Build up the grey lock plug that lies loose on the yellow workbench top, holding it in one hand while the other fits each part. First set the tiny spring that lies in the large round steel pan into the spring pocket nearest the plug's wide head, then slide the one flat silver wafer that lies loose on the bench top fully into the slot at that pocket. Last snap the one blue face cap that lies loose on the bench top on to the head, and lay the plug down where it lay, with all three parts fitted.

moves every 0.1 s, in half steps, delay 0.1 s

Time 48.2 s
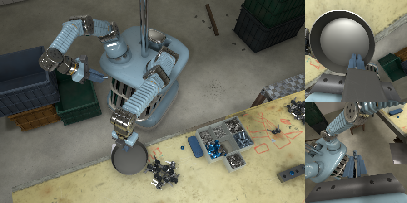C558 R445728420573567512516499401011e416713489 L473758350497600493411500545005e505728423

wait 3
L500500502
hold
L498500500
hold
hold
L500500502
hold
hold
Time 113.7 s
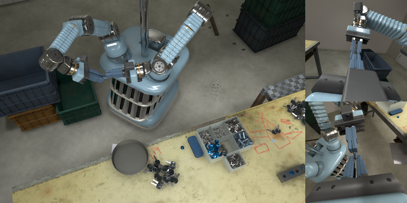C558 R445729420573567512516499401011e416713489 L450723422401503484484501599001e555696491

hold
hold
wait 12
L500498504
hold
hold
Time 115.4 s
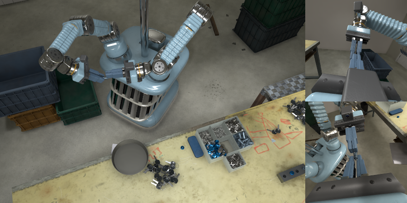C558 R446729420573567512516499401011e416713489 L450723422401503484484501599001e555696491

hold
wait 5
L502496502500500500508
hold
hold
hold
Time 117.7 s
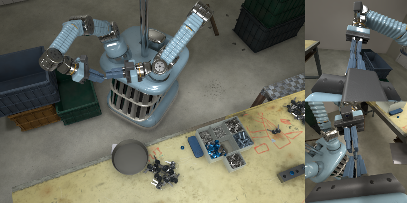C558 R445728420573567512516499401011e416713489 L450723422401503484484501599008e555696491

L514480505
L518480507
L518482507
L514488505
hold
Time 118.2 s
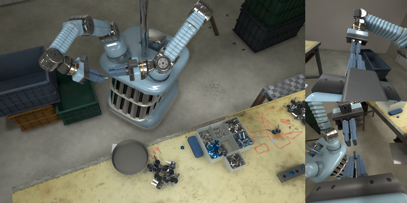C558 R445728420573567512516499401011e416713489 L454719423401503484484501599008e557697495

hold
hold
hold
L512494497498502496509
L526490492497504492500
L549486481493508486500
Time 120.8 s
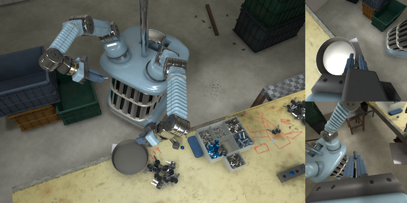C558 R445728420573567512516499401011e416712489 L487750356441580512551525582017e525719428

L496522496
L496514498
L496508500
hold
hold
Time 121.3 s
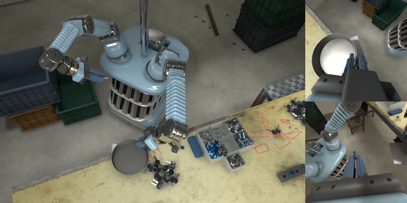C558 R445728420573567512516499401011e416712489 L487754355441580512551525582017e525720427

hold
L500496502
hold
L500496502500500500494
hold
L498496502498500500496
L498496502498500500497
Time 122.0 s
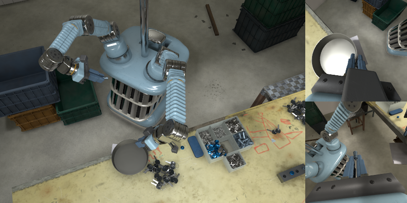C558 R445728420573567512516499401011e416712489 L487754355441580512551525582007e525720427

L500496504500500500497
L500496504
hold
hold
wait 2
L492496503498494500500
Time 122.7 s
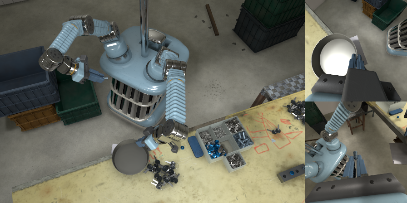C558 R445728420573567512516499401011e416712489 L487754355442580512551525582005e525720427

L484496501498486500500
L472494502500474500500
L466492502500466500500
L460492503498460500500
L460492501498458500500
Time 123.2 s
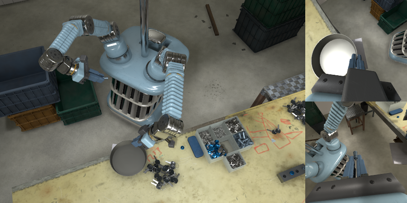C558 R445728420573567512516499401011e416713489 L481754355441580502535524590005e524714432

L460492497498458502500
L461492492500458500500
L461494488498458500500
L461494484498458500500
L463494484498458500500
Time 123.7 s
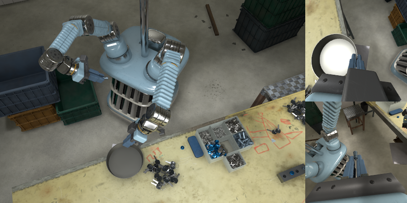C558 R445728420573567512516499401011e416713489 L472754353444580480501525597005e523706442

L463494482498460500500
L465492480498460500500
L466496476498458500500
L468494472498458500500
L470496470498458500500
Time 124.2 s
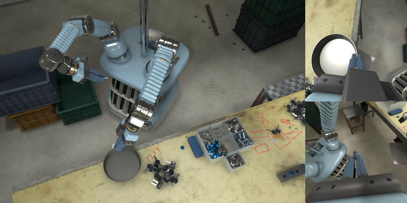C558 R445728420573567512516499401011e416713489 L463754347454580462468525591005e517703446

L474494468498458502500e442510496
L474496468500458502500e434514494
L476494467498458500500e433520492
L478496465498458498500e433526488
L484496465498460498500e437534484
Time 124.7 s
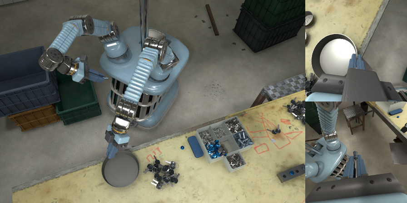C558 R445728420573567512516499401011e416712489 L457754339470580448438525575005e503706445

L490496463498460500500e436540476
L493496460498458500500e440548472
L493496460498458500500
L494496464498460500500
L494496468498464500500
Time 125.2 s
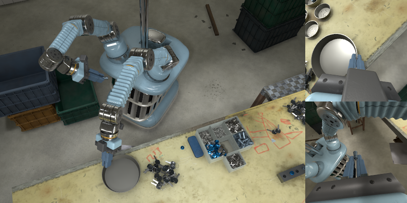C558 R445728420573567512516499401011e416712489 L455754329489580441416525549005e489716440

L498498474500470500500
L499500480500478500512
L499502488498486500500
L500500494498492500500
hold
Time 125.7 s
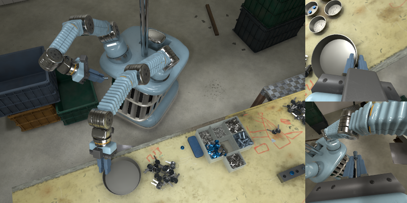C558 R445728420573567512516499401011e416712489 L454754324501580440408525531017e484731430

L502496502
L498486506498502500500
L497474508494502500500
L497460514490502503500
L502448524488502503500
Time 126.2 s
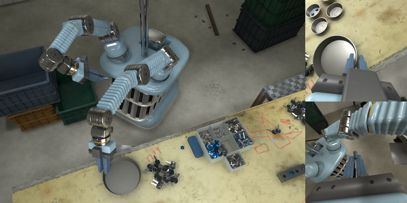C558 R445728420573567512516499401011e416712489 L454752324501579438408525530017e483731430

L515440541490502503500
L529442554
L533454552
L525468541
L513484521500500500500
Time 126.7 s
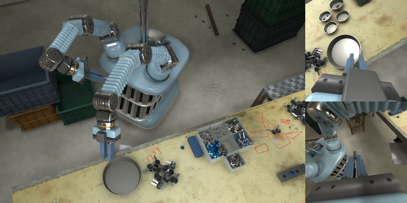C558 R445728420573567512516499401011e416712489 L458740334499575434408525530017e486713445

L505492510
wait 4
L500496502
hold
hold
L515494513500492502494
L532492528502482506500
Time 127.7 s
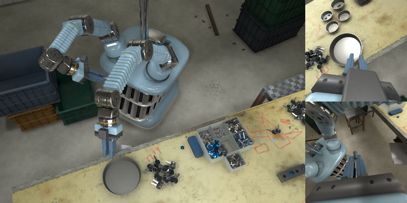C558 R445728420573567512516499401011e416712489 L459739335499575434408525530017e487710448

L559488552505464514500
L579490569507452518500e508462560
L595488584509442521500
L602488590509438521500
L604488590509436521500
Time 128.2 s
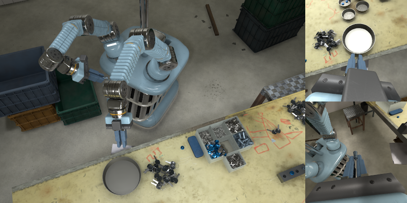C558 R445728420573567512516499401011e416712489 L474738347509578439401513502011e490702460

L604490586509434521500
L607492575509434521500
L606496563508434524500
L608500553508436524500e513494511
L609504545506434524500
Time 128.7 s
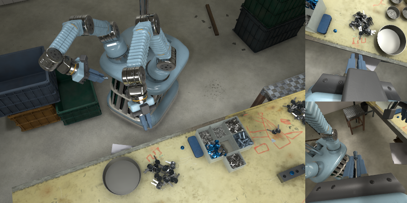C558 R445728420573567512516499401011e416713489 L499736365523585453413497451011e496696472

L609504541505436522500
L609504541504434524500
L607504541504436524500
L605506539504436524500
L605506539503436522500
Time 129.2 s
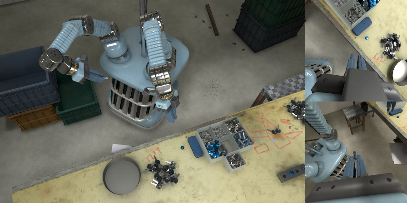C558 R445728420573567512516499401011e416713489 L525738375525592470452485414011e500694472

L605506539503436522500
L603504540503436522500
L600508536506440524500
L594514532505446520500
L592524526505452518500
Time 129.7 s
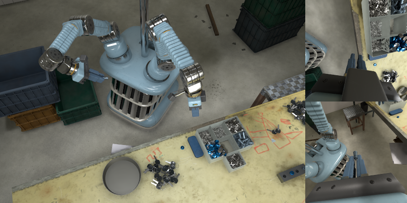C558 R445728420573567512516499401011e416713489 L550740384519597485505484401011e508695466

L583530519505458516500
L581536513507462516500
L573538509507468514500
L565536506507472512500
L546530501506480508500
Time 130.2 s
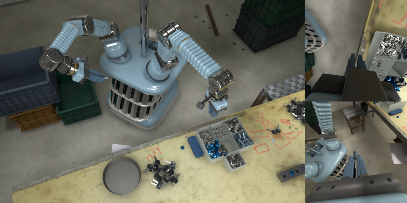C558 R445728420573567512516499401011e416713489 L570749388508600496541493409011e521697457

L532526496506488506500
L516520493504494504500
L508516494504498502500
L502508496
L500502498
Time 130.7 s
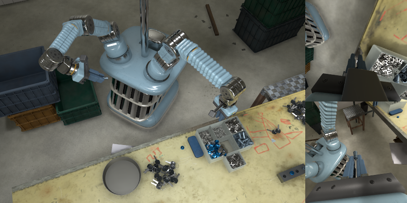C558 R445728420573567512516499401011e416713489 L578756387503600501551500414011e527702449

hold
hold
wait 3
L498496502500500500503
hold
L500496502500500500496
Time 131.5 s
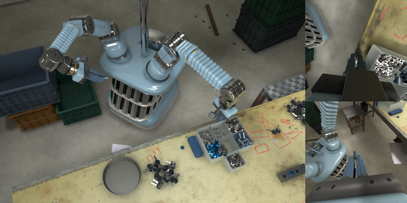C558 R445728420573567512516499401011e416713489 L578756386503600502550500414014e527702448

hold
L500498502
L498500498498500502500
L498502496
L500502494
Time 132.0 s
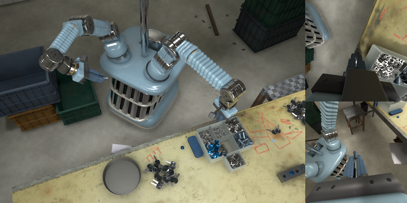C558 R445728420573567512516499401011e416713489 L578757386503600502550500414009e527702448

L500500496498500502503
L500498498498500502503
L500498500500500500496
L498496500500500500500
L498496502
